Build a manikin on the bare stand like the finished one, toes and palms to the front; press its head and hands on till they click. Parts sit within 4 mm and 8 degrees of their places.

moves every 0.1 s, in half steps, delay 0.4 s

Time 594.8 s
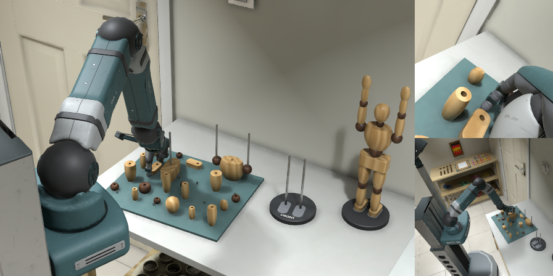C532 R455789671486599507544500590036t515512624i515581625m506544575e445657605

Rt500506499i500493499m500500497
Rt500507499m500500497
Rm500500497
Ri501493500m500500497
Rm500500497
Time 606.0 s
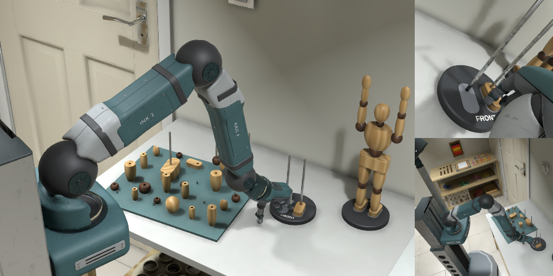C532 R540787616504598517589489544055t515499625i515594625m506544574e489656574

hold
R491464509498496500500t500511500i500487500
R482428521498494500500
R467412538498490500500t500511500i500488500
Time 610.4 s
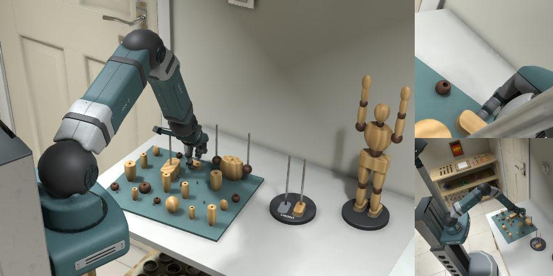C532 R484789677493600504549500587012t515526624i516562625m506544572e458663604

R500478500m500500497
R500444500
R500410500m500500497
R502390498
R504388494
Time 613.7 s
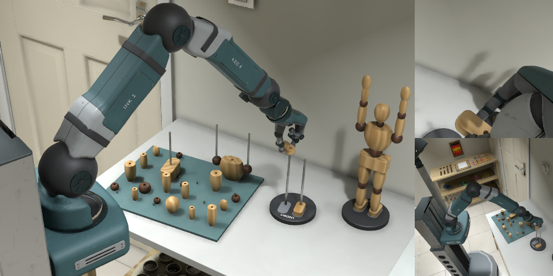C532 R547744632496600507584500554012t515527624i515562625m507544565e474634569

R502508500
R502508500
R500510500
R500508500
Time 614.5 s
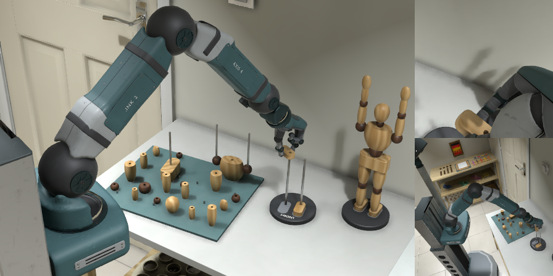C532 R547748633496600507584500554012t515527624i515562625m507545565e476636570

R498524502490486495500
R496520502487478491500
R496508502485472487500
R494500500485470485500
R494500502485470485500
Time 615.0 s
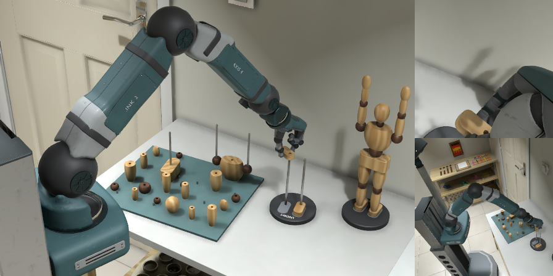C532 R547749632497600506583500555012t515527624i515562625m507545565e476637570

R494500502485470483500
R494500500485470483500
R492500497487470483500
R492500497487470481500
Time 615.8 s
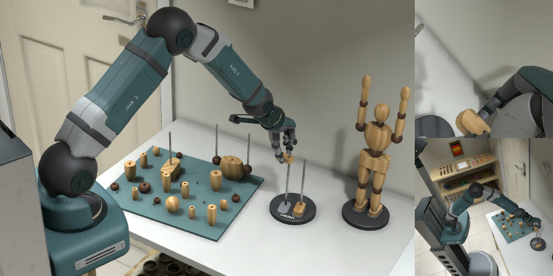C532 R545752632518598488555500583012t516527624i515562625m507545565e475637572

R496524498495486488500
R498546500
R500568500
R500578500
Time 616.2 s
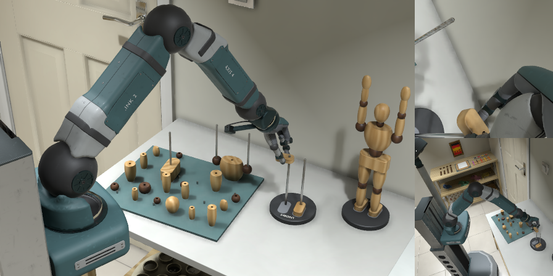C532 R545752632536592486538500593012t516527624i515562625m507545565e474636572

R500582500
R500582500
R500582500
R500578500
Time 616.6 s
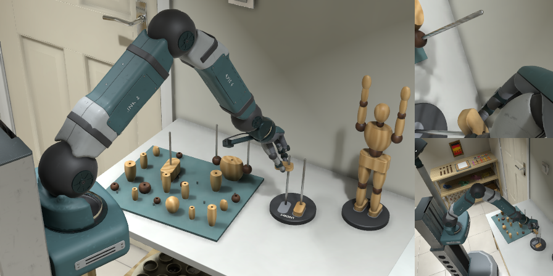C532 R545760632541590486532500595012t516527624i515562625m507545565e477641575

R500566500
R500550500
R500526500
hold
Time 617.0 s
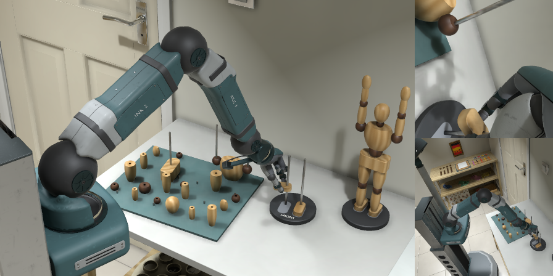C532 R545777632541590486532500595012t516527624i515562625m507545565e482653580

R498500500
hold
Rt500506499i501495499
R500498500t500502500i500498500
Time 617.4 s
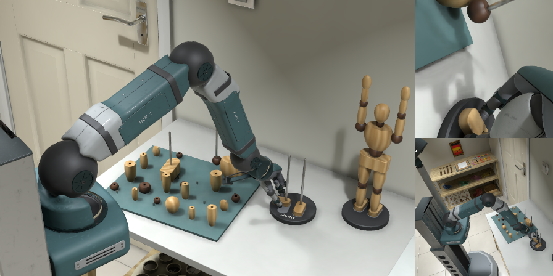C532 R545788632541590486532500595012t516527624i515562625m507545565e485661583

Rt500499500i500501500
R500498500t500497500i500503500
Rt500495500i500505500
Rt500484500i500519500m500500502
Rt500474500i500528500m500499507
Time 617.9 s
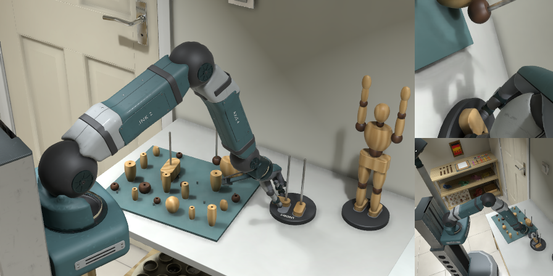C532 R545788632541590486532500595013t516526624i515563626m507545565e485661583

Rt500480500i500524499m500499508
R498498498500502502500
R491496491503510510500m500500503
R479496486504520520500i500501500
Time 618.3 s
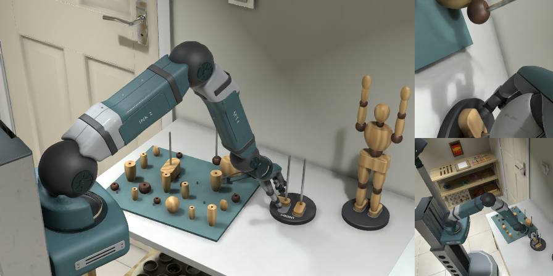C532 R545787632541590486532500595023t515520625i515571626m507545565e485661583

R473494482506524527500
R469496480504526526500
R470498474503518518500m500500501
R470498468
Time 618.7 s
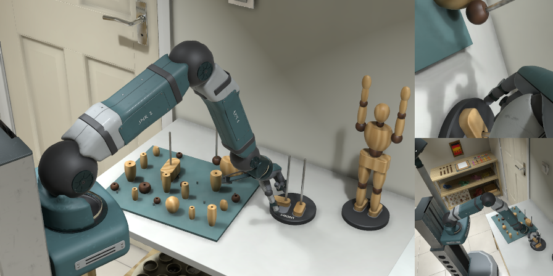C532 R544787631538591486534500594054t515500625i515594625m507544573e485660582

R477500460500504500500
R485500457500504500500
R497500460500506500500
R505500464500506500500
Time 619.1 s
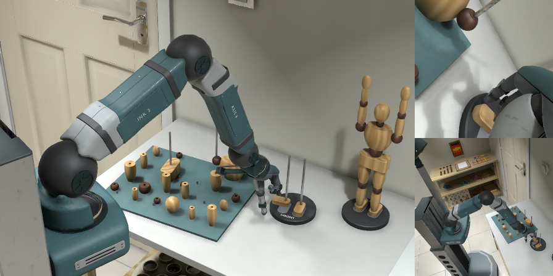C532 R537787627520597484549504587055t515500625i515595625m507544574e484656581

R508500479
R503500492
R500494500
R496486500
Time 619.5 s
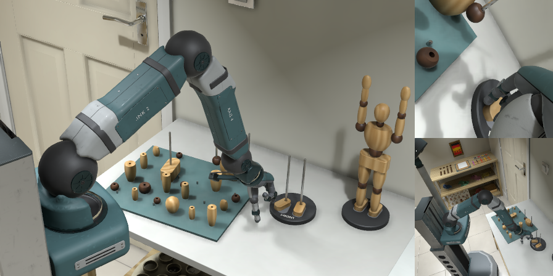C532 R533787618520597484552504586055t515500625i515595625m507544574e484653578

R496474500
R498466500
R500474500
R500490500
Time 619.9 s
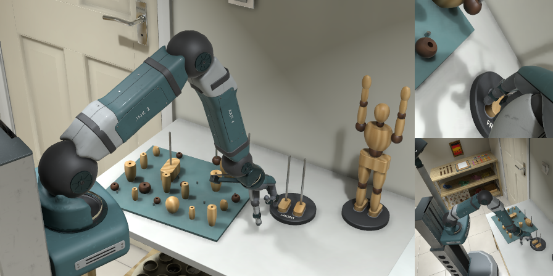C532 R534786616519597483553504585055t515500625i515595625m507544574e485652577

hold
hold
R484490497506508504500t500511500i500488500
R467478491511518509500
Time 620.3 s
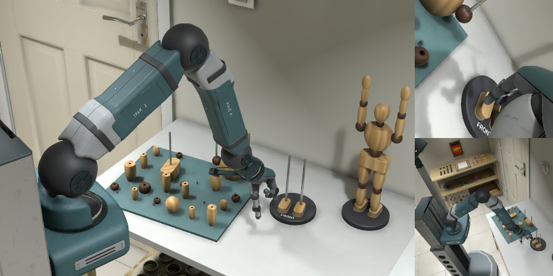C532 R534781616519597483553504585055t515500625i515595625m507544574e482648575

R455474488517524511500t500511500i500489500
R451476488519526514500t500510500i500489500
R449478488519526514500t500509500i500495500
R447478486519526514500t500502500i500495500
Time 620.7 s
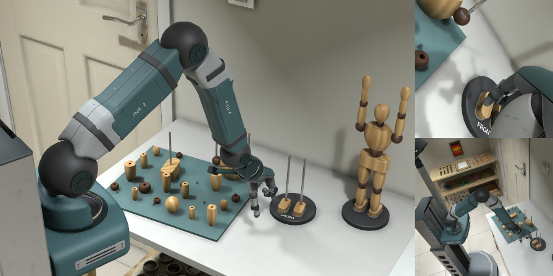C532 R531779615517597485556503583046t515505625i515588626m507544574e482647575

R447478486519526514500t500502500i500497500
R447480488519526516500t500499500i500498500
R447482488519526516500t500505499i501494499m500500499
R445484486519524516500t500502500i500497500
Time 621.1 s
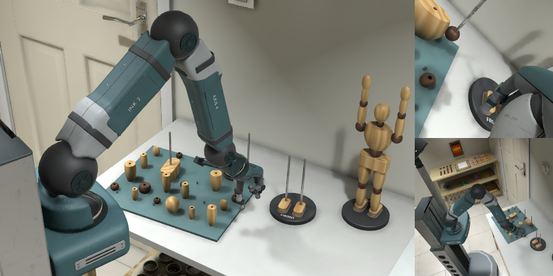C532 R521774613506600496570498571029t515517625i515577626m507544574e477640573

R447490486519524516500t500507499i500493499m500500498
R449498488519524516500t499500500i500503500m500500501
R455514490515520513500t500499500i500504500
R464526493511514509500
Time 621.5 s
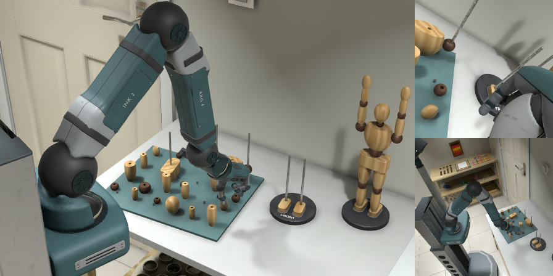C532 R509770611497599510583497556025t515518624i516572625m507544574e473635571

R480522496506508504500t500499500
hold
R500500500500500500500
R500500500500500500500
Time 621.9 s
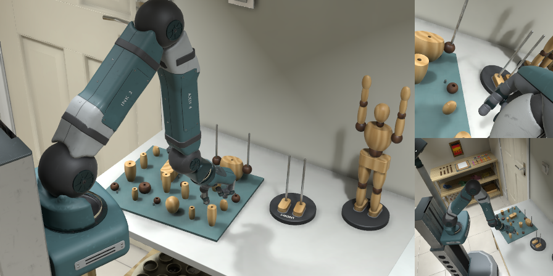C532 R499771609490597523590499543024t515520624i515574625m507544574e470633572

R500504500t500505500i500496500
R500520500
R500538500i500496500
R500544500t500504500i500496500
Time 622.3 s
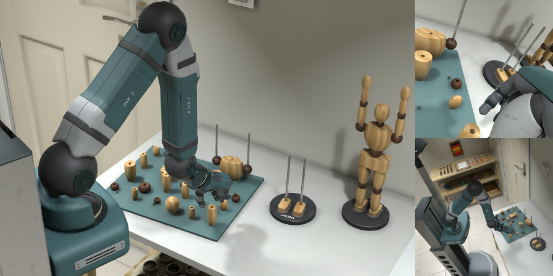C532 R497773609489596525591500541025t515519624i515574625m507544575e471636574

R500538500i500496500
R500522498t500504500i500496500
R500508498t500504500i500496500
Rt500504500i500496500
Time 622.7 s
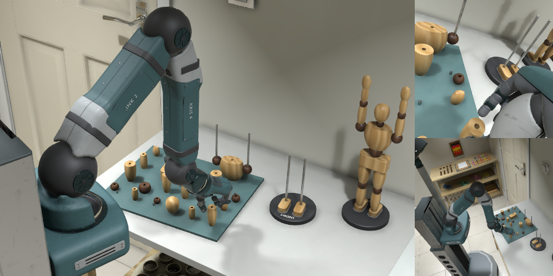C532 R497778609489596525591500541018t515524624i515570625m507544575e474639576

Rt500501500i500496500
Rt500502499i500497499m500500499
Rt500507498i501494498m500500497
Rt501510498i501493498
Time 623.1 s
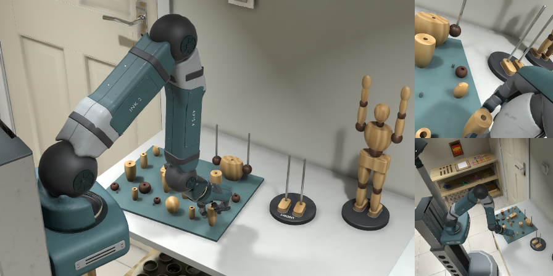C532 R497782609489596525591500541012t515528624i516566625m507544575e476644579

Rm500500497
R500496500i501492498m500500497
R500478500t500508498m500500497
R502456500m500500497
R516430503500502500500
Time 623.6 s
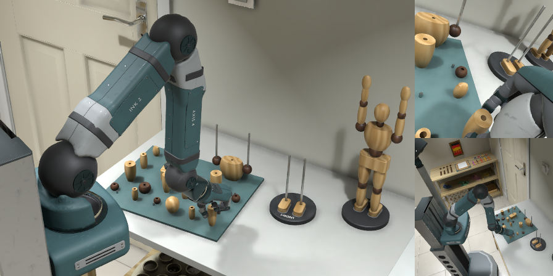C532 R497782609489596525591500541010t515529624i516564625m507544572e476644579

R533412509500504500500m500500497
R555412514500508500500
R571422518500510500500m500500497
R585432521500510500500
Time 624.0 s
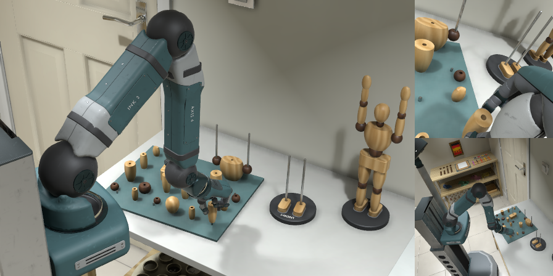C532 R498778609489596525591500541010t515530624i516565625m507544569e474640577

R593438521500510500500m500501497
R597444522500510500500
R599450522500510500500
R601452522500508500500
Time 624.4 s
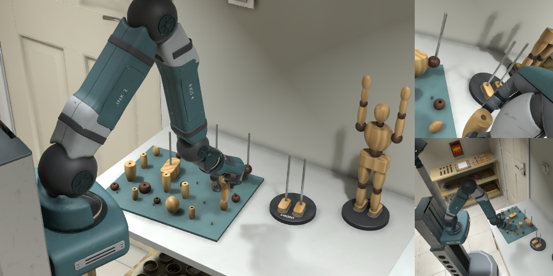C532 R508760611490596526593500536010t515530624i516565625m507544566e467627566

R599454522500508498500
R599456522500508498500
R599458522500508498500
R597460522500506500500
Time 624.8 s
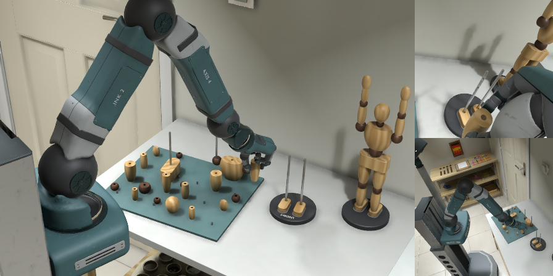C532 R527749616492596526596500529010t515530624i516565625m507545563e467625562

R585468519500506500500
R553488510
R520508502
R502510498
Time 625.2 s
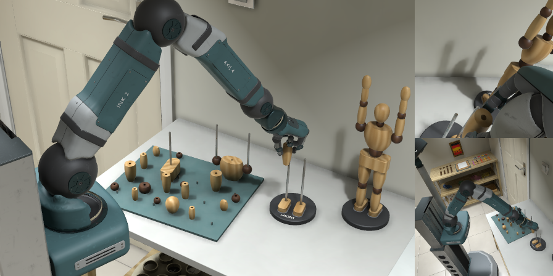C532 R548739621493596527597500524010t515530624i516565625m507545563e472628561

hold
hold
R492504503500498498500
R485508509
